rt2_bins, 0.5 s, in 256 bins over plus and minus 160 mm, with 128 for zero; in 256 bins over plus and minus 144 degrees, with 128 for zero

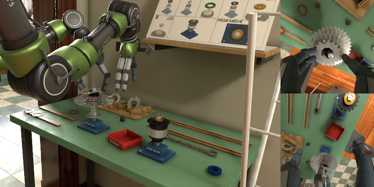R 584 12 200, 0 0 -100, -79 -61 0, 126, tips 0 -75 146, 12 74 147, -12 74 147. L 515 148 159, 0 0 -100, 68 -73 0, 65, tips 0 46 146, 12 -36 147, -12 -36 147. Base. Camera 50 -757 435, 58 76 -28, 80 -60 5

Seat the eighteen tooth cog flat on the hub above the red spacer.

0 128 128 128 128 128 128 0 128 128 128 128 128 128 128 128 128 128 128 128 128 128 128 141 128 128 128 128 134 128 128 134 128 128 128 128
